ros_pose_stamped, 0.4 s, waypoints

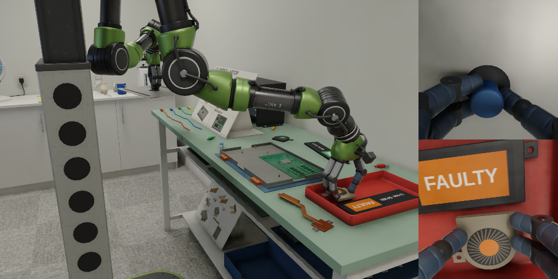R 510 -387 35, -1 0 -100, -100 2 1, 39, tips 0 -28 145, 12 28 147, -12 28 147. L 235 467 213, 0 0 -100, -8 100 0, 12, tips 0 16 144, 12 -14 146, -12 -12 145. Base. Camera -120 -993 423, 37 88 -30, 92 -39 -1
right_pose: {position: {x: 0.5098, y: -0.3867, z: 0.0354}, orientation: {x: 0.698, y: -0.716, z: -0.005, w: 0.002}}
right_gripper: {position: 0.0391}
right_thumb: {thumb_x: 0.0000, thumb_y: -0.0280, thumb_z: 0.1450}
right_index: {index_x: 0.0115, index_y: 0.0281, index_z: 0.1468}
right_middle: {middle_x: -0.0115, middle_y: 0.0282, middle_z: 0.1468}
left_pose: {position: {x: 0.2355, y: 0.4666, z: 0.2134}, orientation: {x: 0.042, y: -0.999, z: 0.000, w: 0.001}}
left_gripper: {position: 0.0115}
left_thumb: {thumb_x: 0.0000, thumb_y: 0.0158, thumb_z: 0.1440}
left_index: {index_x: 0.0115, index_y: -0.0135, index_z: 0.1456}
left_middle: {middle_x: -0.0115, middle_y: -0.0120, middle_z: 0.1454}
base: {forward: 0.0000, left: 0.0000, turn_left: 0.000}

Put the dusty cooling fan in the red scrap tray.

right_pose: {position: {x: 0.5087, y: -0.3871, z: 0.0257}, orientation: {x: 0.698, y: -0.716, z: -0.003, w: 0.001}}
right_gripper: {position: 0.0241}
right_thumb: {thumb_x: 0.0000, thumb_y: -0.0041, thumb_z: 0.1358}
right_index: {index_x: 0.0115, index_y: 0.0091, index_z: 0.1408}
right_middle: {middle_x: -0.0115, middle_y: 0.0082, middle_z: 0.1408}
left_pose: {position: {x: 0.2352, y: 0.4670, z: 0.2140}, orientation: {x: 0.042, y: -0.999, z: 0.001, w: 0.001}}
left_gripper: {position: 0.0000}
left_thumb: {thumb_x: 0.0000, thumb_y: 0.0025, thumb_z: 0.1387}
left_index: {index_x: 0.0115, index_y: -0.0011, index_z: 0.1402}
left_middle: {middle_x: -0.0115, middle_y: -0.0001, middle_z: 0.1404}
base: {forward: -0.0006, left: 0.0000, turn_left: 0.000}
